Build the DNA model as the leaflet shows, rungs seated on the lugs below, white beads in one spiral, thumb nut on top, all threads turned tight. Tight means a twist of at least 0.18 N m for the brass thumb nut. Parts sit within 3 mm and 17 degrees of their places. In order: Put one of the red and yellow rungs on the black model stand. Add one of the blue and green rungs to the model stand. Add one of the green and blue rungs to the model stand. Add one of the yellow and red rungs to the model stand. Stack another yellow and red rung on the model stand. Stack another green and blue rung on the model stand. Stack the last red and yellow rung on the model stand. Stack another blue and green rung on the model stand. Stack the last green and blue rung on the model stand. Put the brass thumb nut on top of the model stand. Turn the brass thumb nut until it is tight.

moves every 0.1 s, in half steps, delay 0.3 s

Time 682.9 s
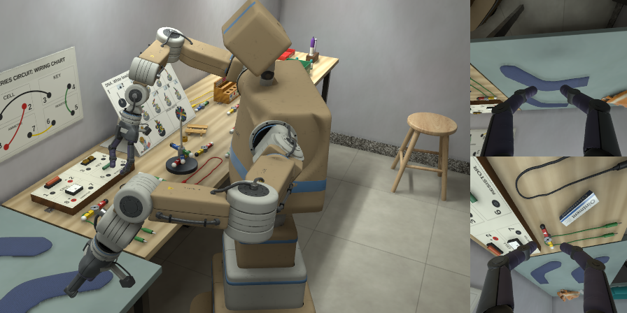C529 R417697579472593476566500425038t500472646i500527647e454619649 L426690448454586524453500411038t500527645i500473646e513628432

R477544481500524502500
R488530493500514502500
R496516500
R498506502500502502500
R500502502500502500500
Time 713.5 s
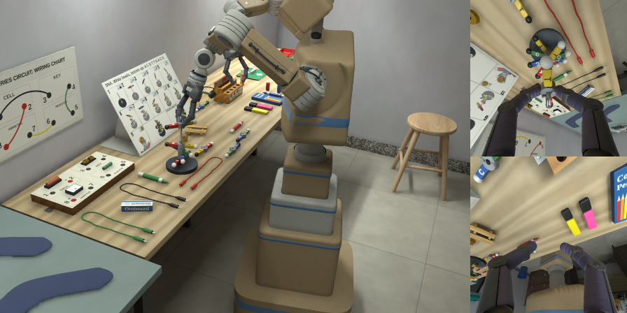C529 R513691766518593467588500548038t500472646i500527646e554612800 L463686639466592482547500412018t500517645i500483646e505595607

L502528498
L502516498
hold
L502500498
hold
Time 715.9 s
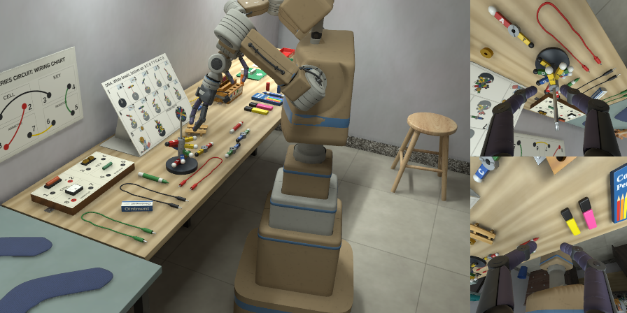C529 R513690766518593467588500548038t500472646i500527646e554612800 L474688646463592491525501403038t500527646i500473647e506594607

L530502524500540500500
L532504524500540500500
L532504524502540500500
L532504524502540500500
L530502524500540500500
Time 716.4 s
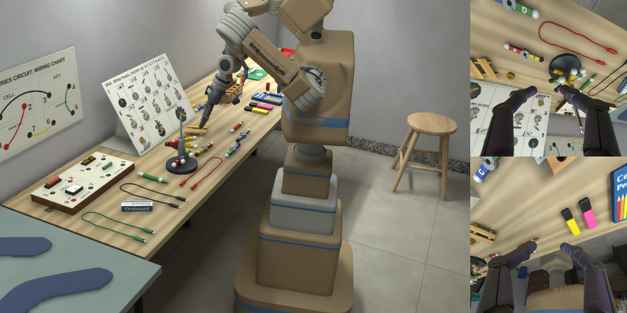C529 R513690766518593467588500548038t500472646i500527646e554612800 L482689653462592505486500401038t500527646i500473647e507592606

L530502524500540500500e497504497
L530504524500540498500e497504495
L530504524500540498500
L530502524500540500500
L530502524502540500500
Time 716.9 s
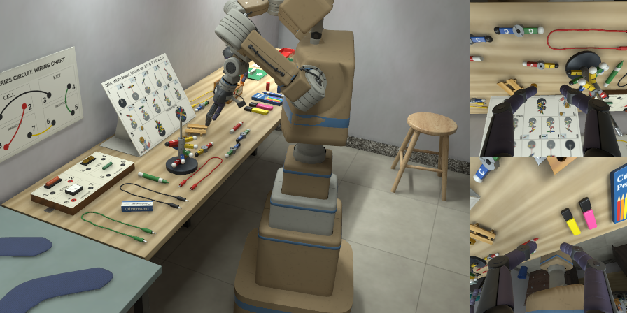C529 R513690766518593467588500548038t500472646i500527646e554612800 L489690660466592517455500410038t500527646i500473647e507593605

L530504524502540500500
L528504524500540500500
L530502524500540500500
L535504529500542500500
L540506534500540500500e492510518
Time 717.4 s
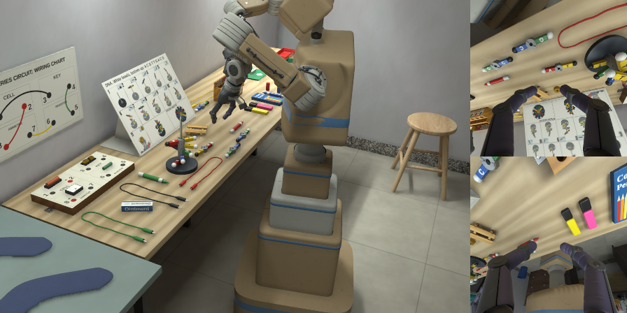C529 R513690765518593467588500548038t500472646i500527646e554612800 L496692667474593528427500432037t500527646i500473647e505595603

L548510542500540500500e493508534
L557512553500540500500
L563520562502540500500
L564530564502540500500
L550544556500538500500
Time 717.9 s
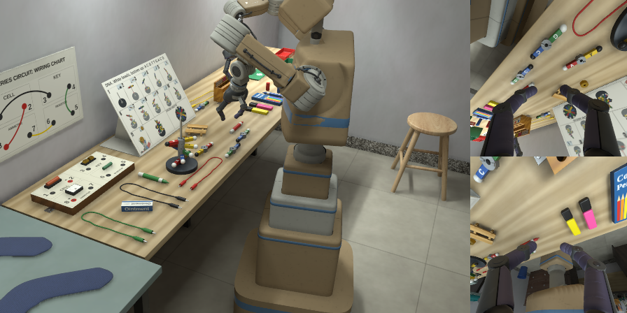C529 R513690765518593467588500548038t500472646i500527646e554612800 L506694676485593534408499462037t500527646i500473647e503597608

L536556551500538500500
L518554535502528500500e484548538
L509542521502520500500
L504524507
L500510502500504500500
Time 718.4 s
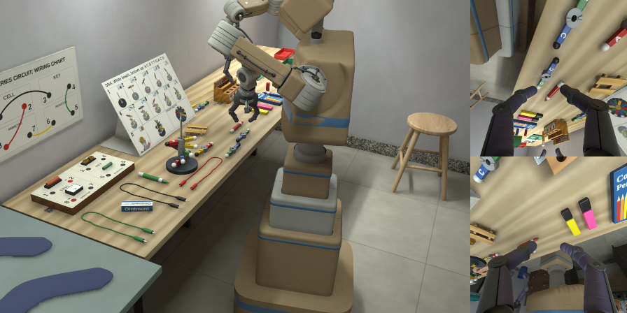C529 R513691766518593467588500548038t500472646i500527646e554612800 L519705692498593537400500495037t500527646i500473647e501606624

L502502500
hold
L502498498
hold
hold
hold
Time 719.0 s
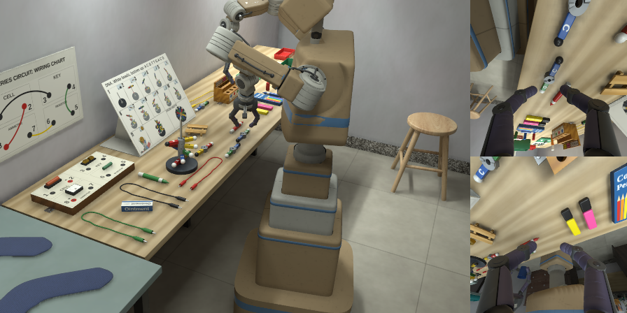C529 R513690766518593467588500548038t500472646i500527646e554612800 L520710694501593537400500502037t500527646i500473647e499611628

hold
L502496498
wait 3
L499516506
L499536515
L500548518
L500548520
L502544518
L503534512
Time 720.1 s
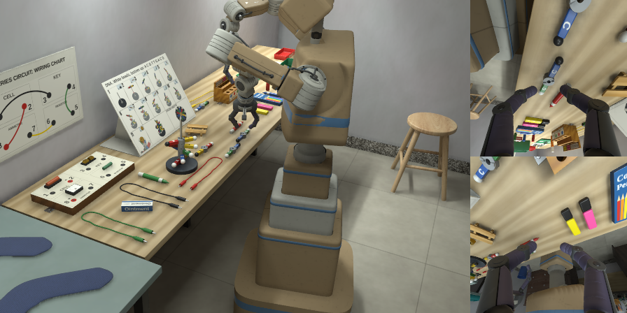C529 R513691766518593467588500548038t500472646i500527646e554612800 L519715696501593537400500502037t500527646i500473647e498617632

L501518506
hold
hold
Lt500494500i500507500
L502498498t500488500i500513500
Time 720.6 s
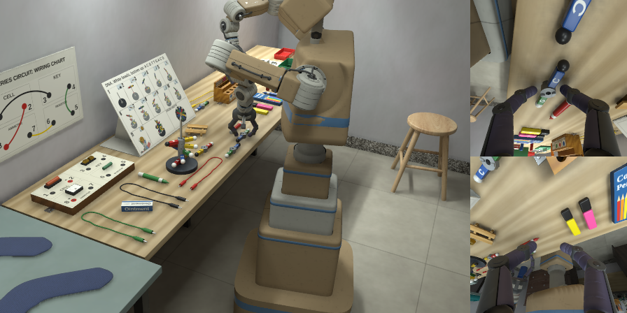C529 R513691766518593467588500548038t500472646i500527646e554612800 L519724700501593537400500502037t500527646i500473647e498624636

Lt500488500i500513500
Lt500494498i500510497
Lt500488494i500521490
Lt500480490i500532483
Lt500478490
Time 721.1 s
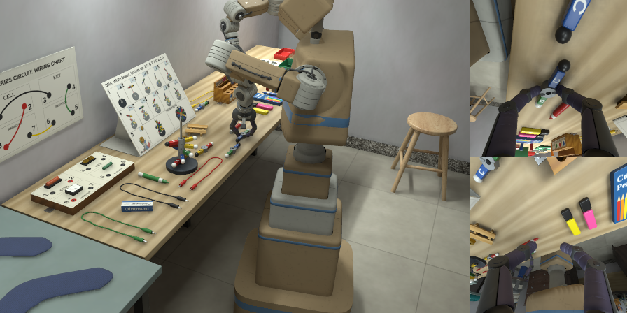C529 R513690766518593467588500548038t500472646i500527646e554612800 L519724700501593537400500502021t500518647i500481648e498624636

Lt500478489i500530484
hold
Li500531484
hold
L502494498
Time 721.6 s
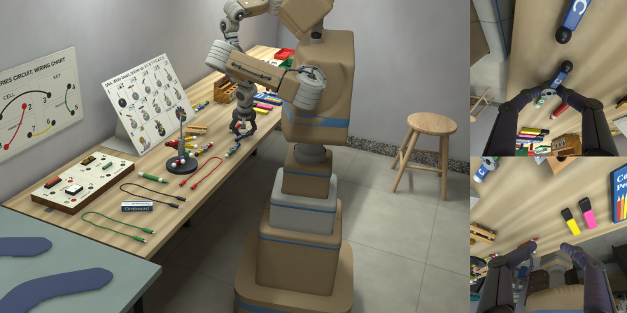C529 R513691766518593467588500548038t500472646i500527646e554612800 L519724700501593537400500502018t500518645i500483646e498624636

L502476498
L502452498
L496426493e509440477
L488408484500498500500e512428462
L475402471e509428441
L464408459500498500500
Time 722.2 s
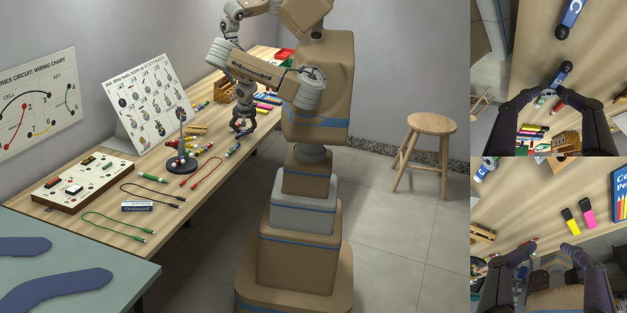C529 R513691766518593467588500548038t500472646i500527646e554612800 L519719700501593537400500502018t500518645i500483646e498621635

L451418447500498500500
L446428440
L441430437500498500500
L443434437
L440434436e521474419
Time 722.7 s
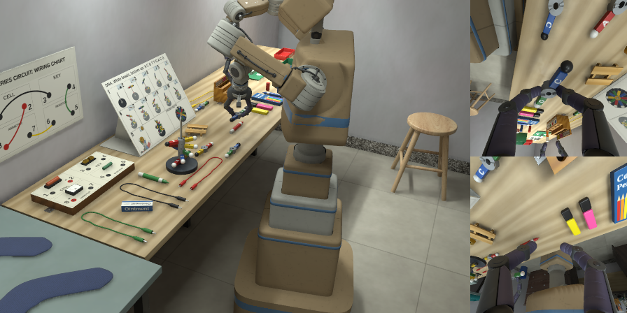C529 R513690765518593467588500548038t500472646i500527646e554612800 L512697692500593537400500500018t500518645i500483646e500604619

L440438434500498500500
L436442432
L435448431498498500500
L430456428498498500500
L430466426
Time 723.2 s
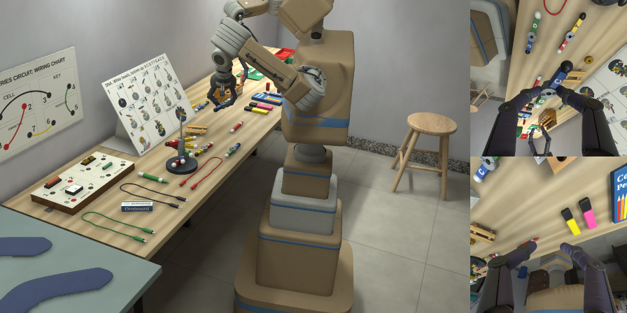C529 R513691766518593467588500548038t500472646i500527646e554612800 L496680676499593538400500499018t500518645i500483646e505597596

L427476422500496502500
L427484422e510502473
L428492424
L435498431498498502500
L448504444e488518492
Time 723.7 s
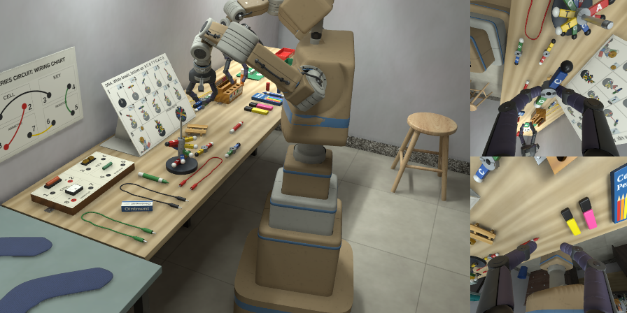C529 R513690765518593467588500548038t500472646i500527646e554612800 L476670655498592538400499496018t500518645i500483646e510597581

L465504461e487518499
L483502479
hold
hold
L504496501
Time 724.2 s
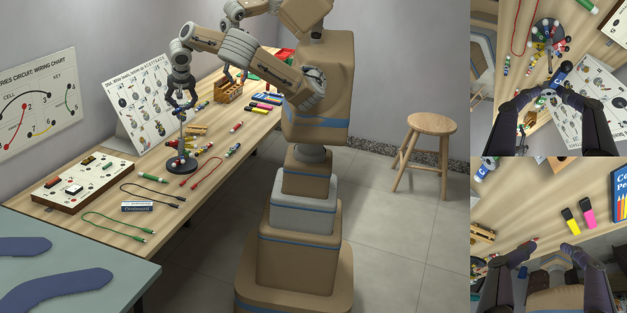C529 R513691765518593467588500548038t500472646i500527646e554613800 L462671641497593538400499496018t500518645i500483646e509600578

hold
hold
hold
L504498501
hold
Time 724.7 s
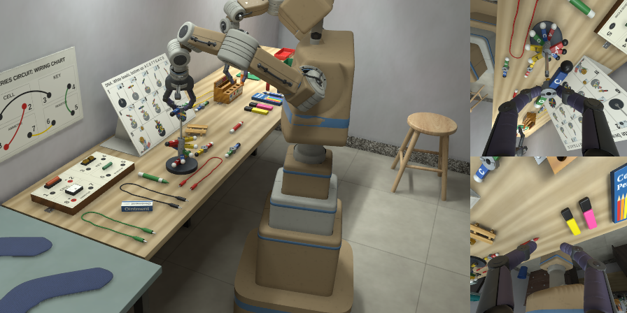C529 R513690765518593467588500548038t500472646i500527646e554612800 L462671641497593537400498495018t500518645i500483646e509600578

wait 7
L503502487500498498500
L505506476499498496500
L503510479499498496500e492516492
L504510489e489518496
L502510498
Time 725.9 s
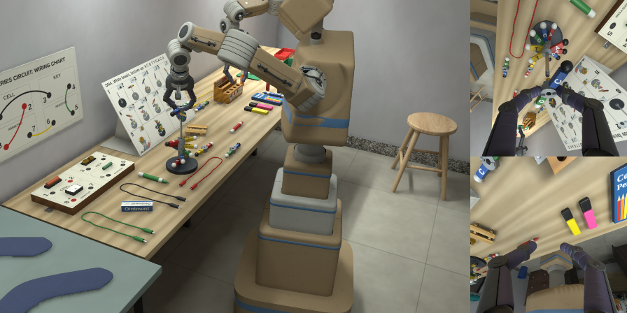C529 R513690765518593467588500548038t500472646i500527646e554612800 L462671641497593537400499495018t500518645i500483646e509600578

L502510500
L502506500
hold
hold
hold
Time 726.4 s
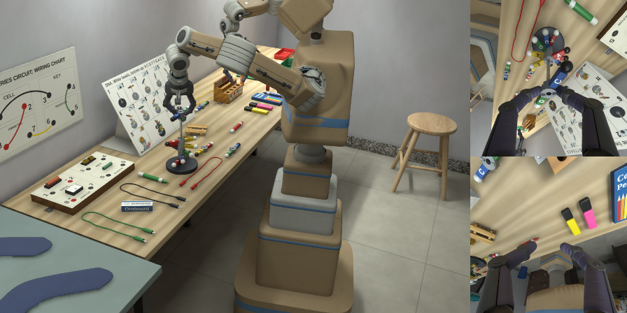C529 R513690765518593467588500548038t500472646i500527646e554612800 L462674638499593537400501494018t500518645i500483646e508603576

L504520499
L504546499
L502566498
L502572500
L502566500
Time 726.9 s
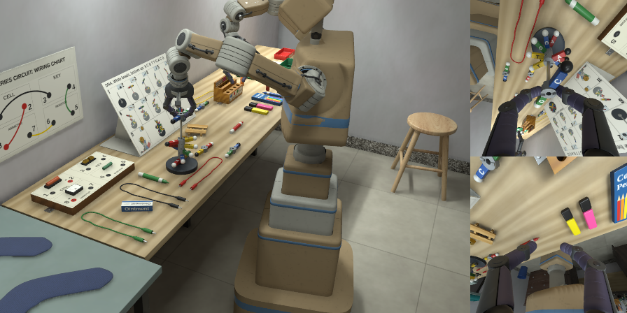C529 R513690765518593467588500548038t500472646i500527646e554612800 L462677638499593537400501494018t500518645i500483646e507604575

L504552499
L504534499
L502520500
L502508500
hold
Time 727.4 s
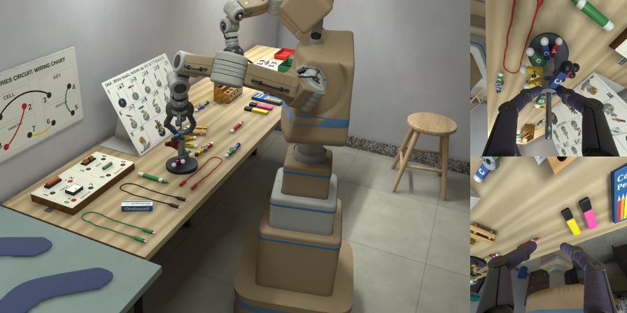C529 R513690765518593467588500548038t500472646i500527646e554612800 L462694638499593537400501494018t500518645i500483646e503612574

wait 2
Lt500489496i500517493
Lt500501500i500501500
Lt500502500i500498500
Lt500503500i500496500
Lt500507500i500492500
Lt500508500i500492500
Lt500504501i500495500
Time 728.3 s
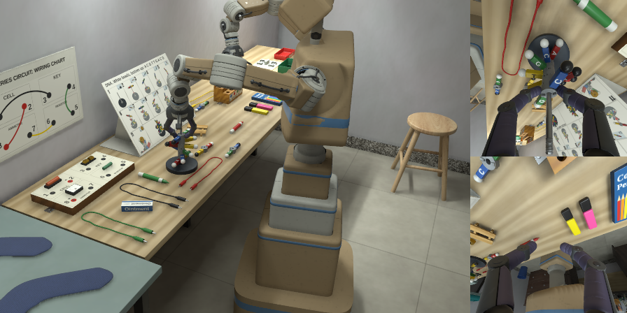C529 R513690765518593467588500548038t500472646i500527646e554612800 L462695638498593537400501494022t500520645i500481647e503614574

hold
L501488496
L502468491
L507446494500498500500
L514430507498498498500t500501500
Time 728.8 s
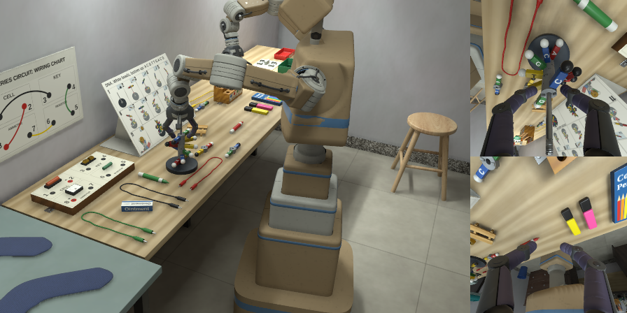C529 R513690765518593467588500548038t500472646i500527646e554612800 L462696638499593537400501494037t500527646i500473647e503614574

L522446532494496499500e502460534
L531482565490496500500
L543516583485494499500
L553534580485494497500
L559542571485494499500
